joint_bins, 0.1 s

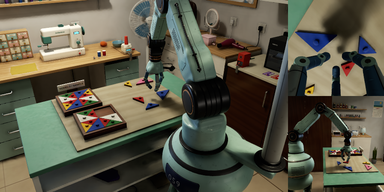R joints 119 41 99 8 44 -124, -262 -461 81, 1 0 -100, 100 -2 1, 30, tips 0 -23 147, 20 12 147, -20 12 146. Torso joints 301. Base. Camera 592 374 672, -60 -65 -48, -73 68 -1

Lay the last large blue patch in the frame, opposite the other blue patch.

132 135 120 127 131 130 55 128 128 128 128 128 128 128 128 128 128 128 128 128
